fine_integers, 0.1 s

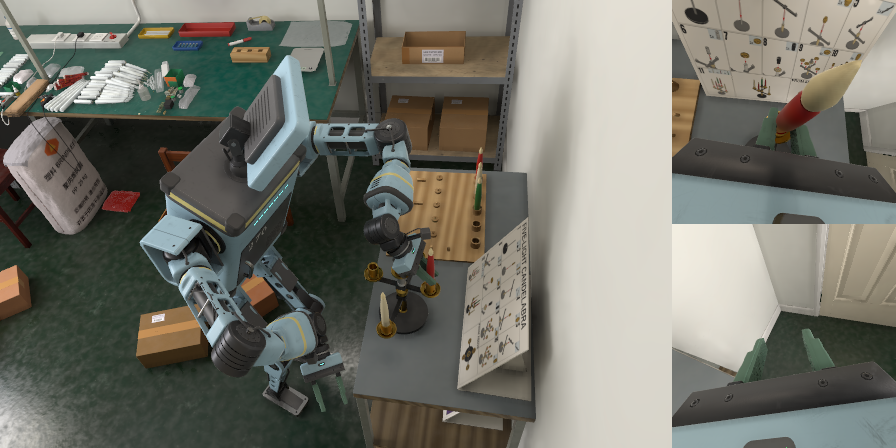R 488 -316 61, 61 -58 -54, -69 -72 -1, 50. L 608 59 227, 63 10 -77, 16 -99 0, 18. Base. Camera 950 -772 1445, -41 54 -73, 86 49 -12
48765,-31634,6060,23020,-9237,12703,5015,60762,5914,22665,-28948,-2340,-10460,1832,0,0,0

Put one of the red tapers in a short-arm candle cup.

48764,-31639,6064,23020,-9239,12704,5015,60773,5892,22664,-28964,-2343,-10459,3532,-1,1,0
